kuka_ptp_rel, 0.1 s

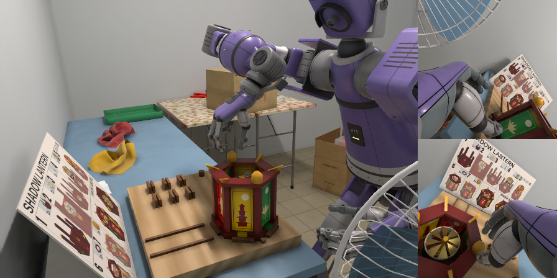R joints 138 26 -101 126 -111 89 -70, 441 -20 215, 0 0 -100, 99 -15 0, 34, tips 15 22 124, 24 71 125, 6 71 126, -10 41 65. L joints -22 13 26 134 100 -28 18, 340 229 113, 56 -82 -7, -81 -57 11, 70, tips 15 -4 124, 21 -89 126, 4 -89 125, -12 -90 122. Torso joints 422. Base. Camera 751 644 486, -33 -89 -32, -93 37 -5

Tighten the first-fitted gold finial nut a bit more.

R: PTP_REL {A1 -0.19, A2 -0.48, A3 0.22, A4 -0.33, A5 -0.32, A6 -0.79, A7 -1.28}
R: GRIP(34.4)
R: SET_index({index_x -0.7, index_y 1.3, index_z 0.0})
R: SET_middle({middle_x 0.0, middle_y 0.9, middle_z 0.0})
L: GRIP(69.7)
